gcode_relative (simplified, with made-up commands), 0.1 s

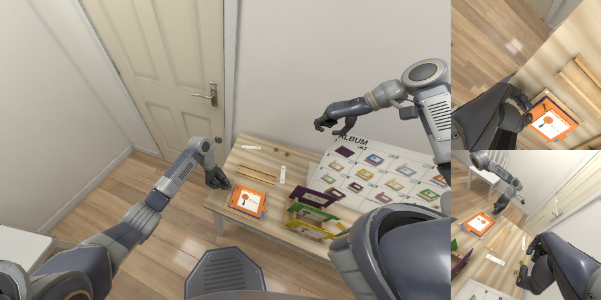R 445 -417 301, 0 0 -100, 50 87 0, 13, tips 18 27 107, 17 67 108, 6 43 74, -10 40 66, -21 38 59. L 409 -61 53, -57 -66 -49, -25 -42 87, 8, tips 14 -37 124, 23 -60 125, 6 -60 126, -10 -42 57, -22 -41 52. Base. Camera 109 -12 676, 63 -8 -77, -13 -99 0

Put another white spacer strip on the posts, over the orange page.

T1 G91 G1 X0.0 Y0.0 Z0.0 A0.0 B0.0 C0.0 S12.6
T2 G91 G1 X1.6 Y3.0 Z11.9 A0.0 B0.0 C0.0 S10.5
T2 M100 (ring) 0.1 0.3 3.6
T2 M100 (little) -0.9 -1.4 1.0
